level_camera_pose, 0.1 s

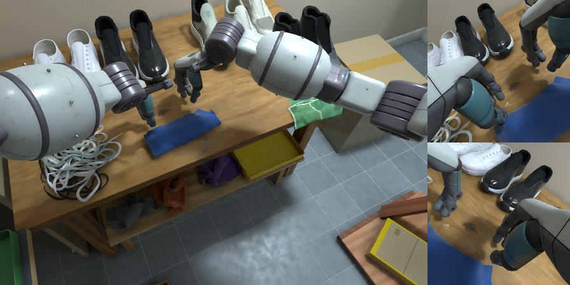R -67 679 640, -4 99 -16, -68 10 73, 17, tips 22 39 153, 30 77 154, 6 77 155. L -178 669 540, 16 99 -3, 38 -10 -92, 17, tips 21 -39 153, 30 -77 155, 6 -77 155. Base. Camera 1495, 1 83 56, 100 -1 0
R483670410496599484432510573017t500500500i500500500m500500500 L455667385516599497538490408017t500500500i500500500m500500500 B500500500

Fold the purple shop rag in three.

R484668409495599486432507573022t500496500i500504500m500504500 L455665384515599498537492408022t500503500i500496500m500496500
